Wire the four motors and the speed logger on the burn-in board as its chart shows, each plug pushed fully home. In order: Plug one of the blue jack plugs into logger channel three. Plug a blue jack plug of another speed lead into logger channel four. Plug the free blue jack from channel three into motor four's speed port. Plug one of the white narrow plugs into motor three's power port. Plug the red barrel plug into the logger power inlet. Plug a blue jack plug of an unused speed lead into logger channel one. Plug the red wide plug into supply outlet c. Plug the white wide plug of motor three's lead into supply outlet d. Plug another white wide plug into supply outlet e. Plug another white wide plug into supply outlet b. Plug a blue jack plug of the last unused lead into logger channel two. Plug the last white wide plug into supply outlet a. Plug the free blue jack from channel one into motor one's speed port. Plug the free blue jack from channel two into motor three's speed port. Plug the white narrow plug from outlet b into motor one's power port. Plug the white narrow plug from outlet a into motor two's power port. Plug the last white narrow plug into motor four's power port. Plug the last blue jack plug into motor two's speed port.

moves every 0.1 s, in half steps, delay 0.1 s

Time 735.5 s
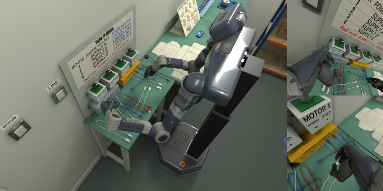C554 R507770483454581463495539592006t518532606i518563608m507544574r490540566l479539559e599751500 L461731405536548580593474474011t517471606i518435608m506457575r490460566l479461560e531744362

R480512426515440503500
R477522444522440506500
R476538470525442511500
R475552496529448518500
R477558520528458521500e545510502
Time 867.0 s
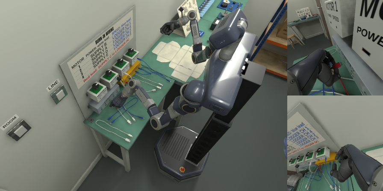C554 R541711542447548430433526569006t517532606i518563608m506543574r490540566l479539560e611740515 L452784436463591521558504582005t519468606i518440608m507455562r490456555l478458551e531750384

L496500500
L496498500
hold
L498498501
L498500501
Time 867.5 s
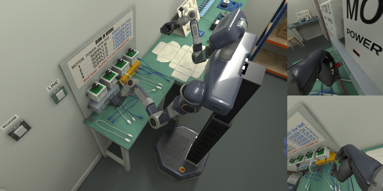C554 R541711542447548430433526569006t517532606i518563608m506543574r490540566l479539560e611740515 L451784437463591521558504582005t519468606i518440608m507455562r490456555l478458551e530750384

L498500501
L498498501
Li502509495r500500501
Lt500490495i502511494
Lt501488494i503512493
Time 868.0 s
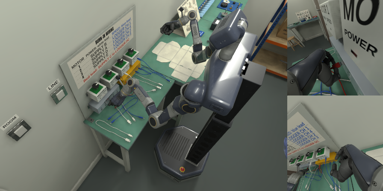C554 R542711541447548430433525569006t517532606i518563608m506543574r490540566l479539560e611740515 L450784437463591521557504582005t519467606i518440608m507455562r490456555l478458551e529749385

Lt501486493i503514492
Lt501484492i503515490
Lt501483491i501517488
L501500502501502502500t502479488i502521485
L500500500502500503500t503480488i504520486
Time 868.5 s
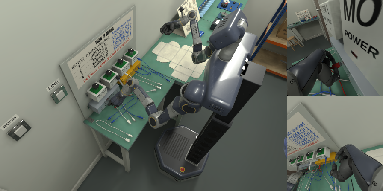C554 R541711542447548430433526569006t517532606i518563608m506543574r490540566l479539560e611740515 L450784437463591521558504582005t518467606i518439608m507455562r490456556l478458551e529749384

L498498501504500507500t503478486i504522484
L495496503505502509500
L494496506507502508500
L492496507506500506500
L489496509
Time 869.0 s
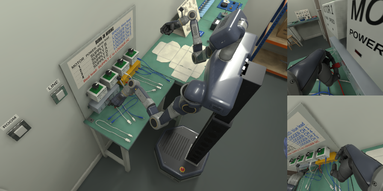C554 R542711541447548430433525569006t517532606i518563608m506543574r490540566l479539560e611740515 L450784438459588525557504582005t519467606i519439608m507455562r490456556l478458551e531750383

L487494510
L487494510
L485494511
hold
L492496507
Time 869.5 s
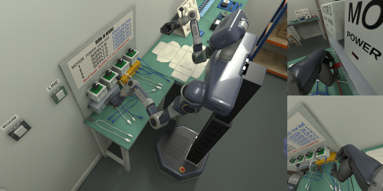C554 R542711541447548430433525569006t517532606i518563608m506543574r490540566l479539560e611740515 L448784439458587525557504582005t518467606i519439608m507455562r490456556l478458551e530749384

hold
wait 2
L497498502t502486493i502514492
L502500499t500497499i500503499
Lt500501500i500499500
L502498499t500503500i500498500
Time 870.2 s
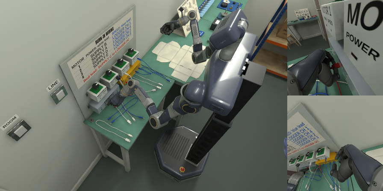C554 R541711542447548430433526569006t517532606i518563608m506543574r490540566l479539560e611740515 L448784439457587525557504582005t518467606i518439608m507455562r490456556l478458551e530750384

L502492496t500505501i500496500
L506484494t500504500
L513474490t500502500m500500501
L520466486i500499500m500501505r500500503l500501501
L529466479m500501508r500502506l501502505
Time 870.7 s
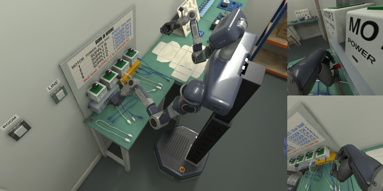C554 R541711542447548430433526569006t517532606i518563608m506543574r490540566l479539560e611740515 L449781438458587525558504582012t518472607i518435608m507455562r490456556l478458551e531750383

L539470475500502500500m500502508r500504505l501502507e520510479
L549480485499512498500m500500506r500502505
L560488500500526496500m500500504r500502503
L577494520498538492500r500500502l500500502
L589498539495544491500r500500502
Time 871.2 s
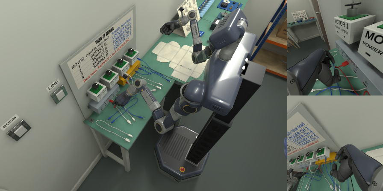C554 R541711542447548430433526569006t517532606i518563608m506543574r490540566l479539560e611740515 L461774435462588529566503575011t518472607i518434608m507457573r490460564l479460558e540754377

L591504549495548491500
L587508554494552490500l500501501
L582508554493554492500
L578510552494556494500
L576512551494558494500l501500500
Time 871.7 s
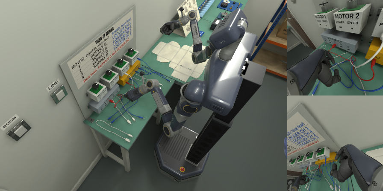C554 R541711542447548430433526569006t517532606i518563608m506543574r490540566l479539560e611740515 L489776450488592536595500532011t518472607i518434608m507457574r490460566l478461560e554757373

L570514550495560496500
L567516549496562498500
L562516547497562499500
L557518543499564498500
L555522542501564497500
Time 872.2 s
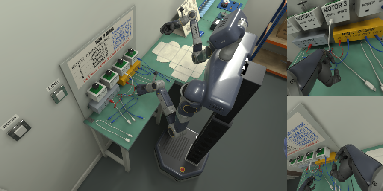C554 R542711542447548430433526569006t517532606i518563608m506543574r490540566l479539560e611740515 L509780465511594532596498474011t518472607i518434608m507457574r490460566l479461560e559758372

L549524541503564498500
L545528538505564497500
L541534534509566495500e463496500
L536536530509564492500e448494502
L526540524509556492500
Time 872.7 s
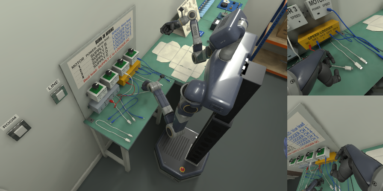C554 R542711542447548430433526569006t517532606i518563608m506543574r490540566l479539560e611740515 L522788475531592522563498422011t518472607i518434608m507457574r490460566l479461560e551757373

L518542520510550490500
L511540512508538491500
L507534508508528493500
L504526502504520495500
L500518500501512497500
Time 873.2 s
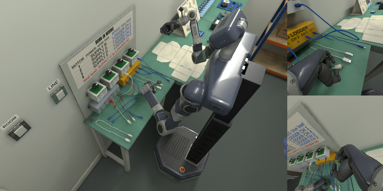C554 R541711542447548430433526569006t517532606i518563608m506543574r490540566l479539560e611740515 L527798480544589514530500405011t518472607i518434608m507457574r490460566l479461560e541755375

L501508497500506500500
L501500497500502500500
hold
hold
L498502501489498497500
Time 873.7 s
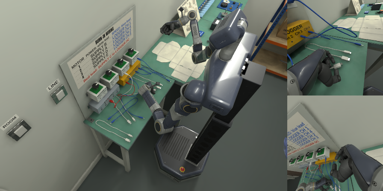C554 R542711542447548430433526569006t517532606i518563608m506543574r490540566l479539560e611740515 L527800480546588512524500403011t518472607i518434608m507457574r490460566l479461560e538754376

L499504505478496494500
L500504507481496495500
L499504505486498496500
L500508500492500498500
L501514497
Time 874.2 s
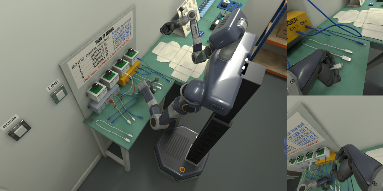C554 R541711542447548430433526569006t517532606i518563608m506543574r490540566l479539560e611740515 L527802481550587499526484405011t518472607i518434608m507457574r490460566l479461560e531750382

L501516497
L501512497
L501506497
Li499499501
hold
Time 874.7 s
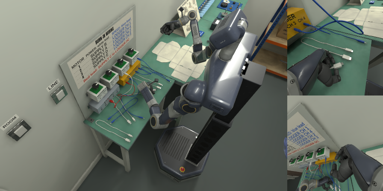C554 R542711542447548430433525569006t517532606i518563608m506543574r490540566l479539560e611740515 L527804482549587500526485405011t518472607i518436607m507457574r490460566l479461560e531750382

hold
Lt500495500i500504501
hold
Li500504501
Lt500501500
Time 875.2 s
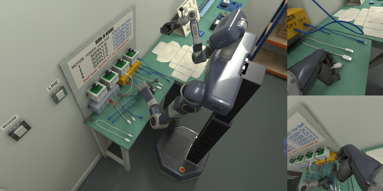C554 R542711542447548430433526569006t517532606i518563608m506543574r490540566l479539560e611740515 L527804482549587500526485405006t518468607i518438608m507457574r490460566l479461560e531750382

Lt500496497i501506497m500500499r500500499l500500499
L503506494t501488493i502512493m500500497r500500497l500500497
Lt502483491i503515491
Lm500500497r500500497l501500497
L501502495t502482490i503516492m500500497r500500497
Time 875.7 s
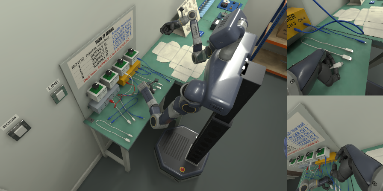C554 R541711542447548430433526569006t517532606i518563608m506543574r490540566l479539560e611740515 L527805482549587500526485405004t518468606i519440606m507457571r490460563l479461557e531750382

L502496496m500500497l501499498
L502490496500500500500m500500497r500500497l500499498
L501484497t501484490i502514492m500500497l500500498
L501480497t500488493i501510495m500500497r500499497l500500498
L499474498t500492495i500507497m500500497l500499498
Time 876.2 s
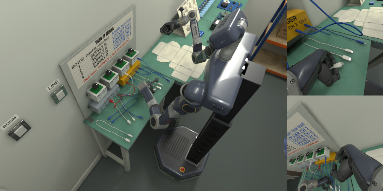C554 R542711542447548430433526569006t517532606i518563608m506543574r490540566l479539560e611740515 L527802481549587500526485405004t518468607i519440607m507457566r490460558l479460553e531750382

L498468497500494500500r500499498l500499498
L498462492501486502500m500499498r500499499
L492456482500476504500r500499499l500499499
L483452471498464508500
L474454462498454508500t501490494i502509496m500499500r499498499
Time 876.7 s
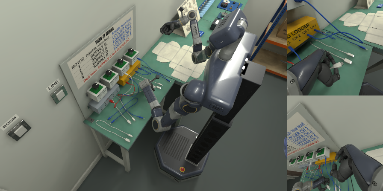C554 R541711542447548430433526569006t517532606i518563608m506543574r490540566l479539560e611740515 L524791478545589509544486411005t518468607i518440607m507456563r490458556l478459551e537753377

L469462458496446509500t501488493i502510495
L465470456496442509500t501486492i502512494
L462474458498442508500t501484491i502513493
L462480458497442506500t501483490i503515492
L460484459499440505500t501482489
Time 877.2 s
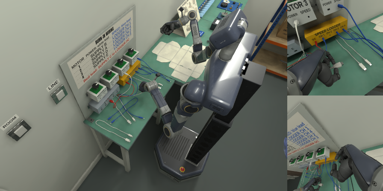C554 R542711542447548430433526569006t517532606i518563608m506543574r490540566l479539560e611740515 L515783469531592526581489443005t518468607i518440607m507455563r490457556l478458551e551757373

L461488460499440505500
L459490461499440505500i503516491
L456492461500440507500
L455492462501442506500
L451494464501442506500
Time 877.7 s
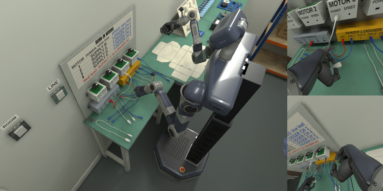C554 R541711542447548430433526569006t517532606i518563608m506543574r490540566l479539560e611740515 L502780459507593537600494496005t518467607i518440607m507455563r490457556l478458551e559758372

L449496465501442506500t501483490i503514492e462496506
L446498462502442508500i503515492e455494510
L441500462503442510500t500487492i502511494m500500499
L438502464503444510500i502512494
L432504466502446511500t500490495i501508497l500500499
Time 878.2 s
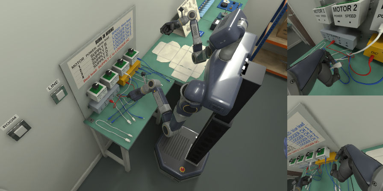C554 R541711542447548430433526569006t517532606i518563608m506543574r490540566l479539560e611740515 L485780449480591536587500550005t518467607i518440607m507455562r490457556l478458551e550757374

L429506469502450511500t500492495i501507497
L432508475501456509500
L442512483500464507500l501500500
L452514493501472506500
L465512499500480504500
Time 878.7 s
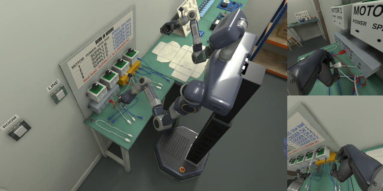C554 R541711542447548430433526569006t517532606i518563608m506543574r490540566l479539560e611740515 L465783443458588523557506582005t518467607i518440607m507455562r490457556l478458550e534752383

L478508501499488503500
L489504502500494500500
L496502500
hold
hold
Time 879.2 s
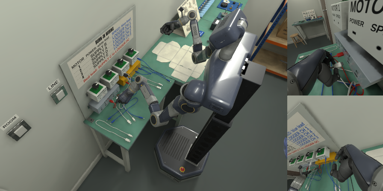C554 R542711542447548430433526569006t517532606i518563608m506543574r490540566l479539560e611740514 L461784444456588520552506585005t518467607i518440607m507455562r490457556l478458550e531750386

hold
L497500502492500502500
L491500505484500505500
L489498509482500506500
L491498508484500505500
L491498505490498503500
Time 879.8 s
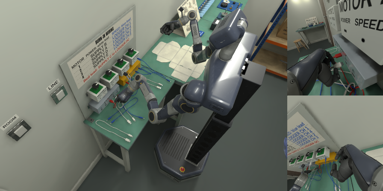C554 R541711542447548430433526569006t517532606i518563608m506543574r490540566l479539560e611740514 L459784445453588510551518584005t518467607i518440607m507455562r490457556l478458550e528748390

L494498501
L496500500500500500500
L496500500
L496498500
L498498501
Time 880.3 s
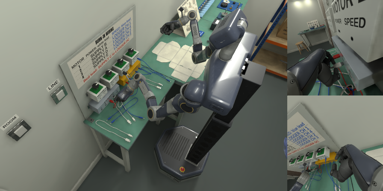C554 R542711542447548430433526569006t517532606i518563608m506543574r490540566l479539560e611740515 L457784446452588507550521584005t518467607i518440607m507455562r490457556l478458550e526746393

L498498501
L498498501
L497500499
Lt501490495i502509496m500500501
Lt501488494i502511495
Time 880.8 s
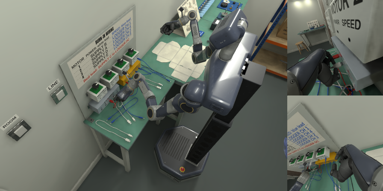C554 R542711542447548430433526569006t517532606i518563608m506543574r490540566l479539560e611740514 L457784446452588507550521584005t517467606i518440607m507455562r490457556l478458550e526745394

Lt502486493i503512494
Lt502482490i503516491l500500501
L498500501501502502500t503477485i503520487
L497500502503502505500i502521486
L497498502504502507500t504476484i504522486
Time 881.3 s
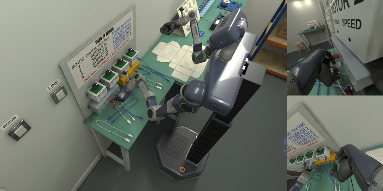C554 R542711542447548430433525569006t517532606i518563608m506543574r490540566l479539560e611740514 L457784447451587508550521584005t517467606i519440607m507455563r489457556l478458551e526746394

L493498504504502507500
L490496503
L489496504
L485496506
L483496507
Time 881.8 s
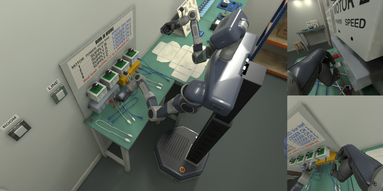C554 R542711541447548430433525569006t517532606i518563608m506543574r490540566l479539560e611740515 L456784447449585510550521584004t517467606i518440608m507455563r489457556l478458551e526746393

L483496507
L482496508
hold
Li505523485
hold
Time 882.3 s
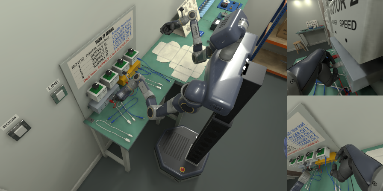C554 R542711542447548430433525569006t517532606i518563608m506543574r490540566l479539560e611739515 L455784448449585510550521584004t516466606i518439608m507455563r489457556l478458551e525745395

hold
L496498500t504477485
L501498497t504483490i504517489m500501502r500501502l500501501
Lt502495496i501505496m500501506r500501503l501501503
Lt501504501i499496500m499501510r500502508l501503506
L503490498t501506501i499495500m499500509l501502507e491494501
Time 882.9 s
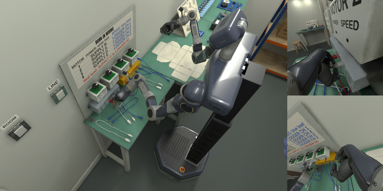C554 R541711542447548430433526569006t517532606i518563608m506543574r490540566l479539560e611740515 L455784448449585510551521584004t517467606i518439607m507456567r490458559l478459553e526745394

L504482495500498500500t501507502i499495501m500500505e492496498
L510474490t501503500r500501503e499502494
L520468486t500500499i500499500
L532466479i500501500
L541470474500502500500
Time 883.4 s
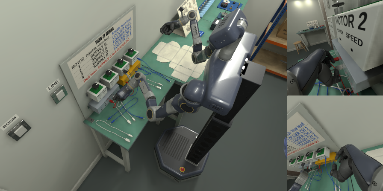C554 R541711542447548430433526569006t517532606i518563608m506543574r490540566l479539560e611740515 L457779447449585510550521584013t518473607i517433608m506456574r490460566l478461559e526746392

L549474476501514495500
L559478482506528490500
L574480492508540482500
L584478502508550474500
L585482511507556473500
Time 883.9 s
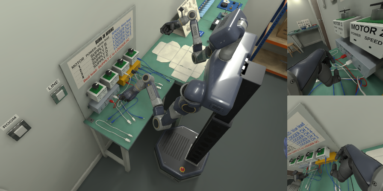C554 R542711542447548430433526569006t517532606i518563608m506543574r490540566l479539560e611740515 L475772443463590525571510570012t517472606i517434608m506456574r490460566l478461559e541755378

L579488517504560475500
L572494521500564479500
L567500524498566485500
L563504526498568489500
L559506526499570491500
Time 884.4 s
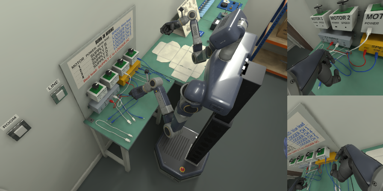C554 R541711542447548430433526569006t517532606i518563608m506543574r490540566l479539560e611740515 L498770449501593536598492517012t517472606i517434608m506456574r490460566l478461559e556757372

L554508526499570494500
L553512527498570497500
L552514530502570499500
L552516530503570501500
L550518531504570500500
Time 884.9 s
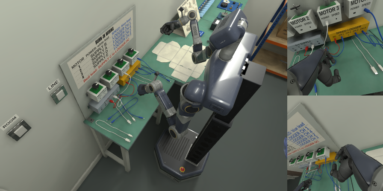C554 R541711542447548430433526569006t517532606i518563608m506543574r490540566l479539560e611740515 L512773456525593527590488458012t517472606i517434608m506456574r490460566l478461559e560758371

L549520532504570500500e463498496
L549520532506570499500e451496496
L549524532508568498500e444492500
L550524534511568498500
L548526535511570496500
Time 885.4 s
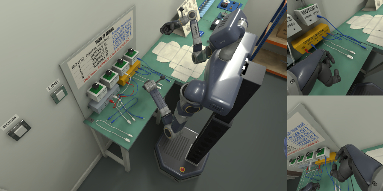C554 R541711542447548430433526569006t517532606i518563608m506543574r490540566l479539560e611739514 L528779466539592508538492408012t517472606i517434608m506456574r490460566l478461559e547756372

L549530536512570493500
L549532536511568491500
L544530532509560492500
L537526527509552492500
L528522521508542493500
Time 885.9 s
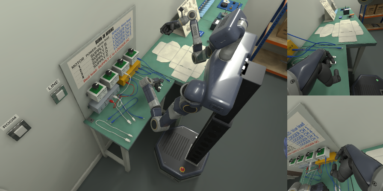C554 R541711542447548430433526569006t517532606i518563608m506543574r490540566l479539560e611740514 L540786475544589492482501402012t517472606i517434608m506456574r490460566l478461559e531750380

L520518514504532495500
L510510506501524497500
L504504500500516500500
L503502498
hold
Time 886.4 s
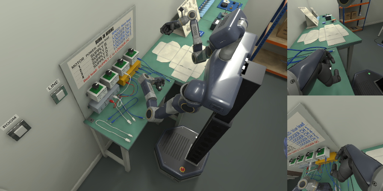C554 R542711542447548430433526569006t517532606i518563608m506543574r490540566l479539560e611740514 L544790479544588482454505411012t517472606i517434608m506456574r490460566l478461559e524745391

hold
hold
B500499500
B503494500
B508488500
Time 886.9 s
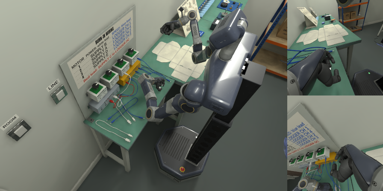C554 R542711542447548430433526569006t517532606i518563608m506543574r490540566l479539560e611740515 L545791479544588482454505411012t517472606i517434608m506456574r490460566l478461559e524745391

B509486500
hold
hold
hold
L501494486502500499500
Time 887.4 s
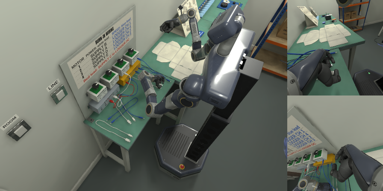C554 R542711547447548430433526569006t517532606i518563608m506543574r490540566l479539560e611740520 L545791484544588482454505411012t517472606i517434608m506456574r490460566l478461559e524745396

L500498496
hold
hold
hold
hold
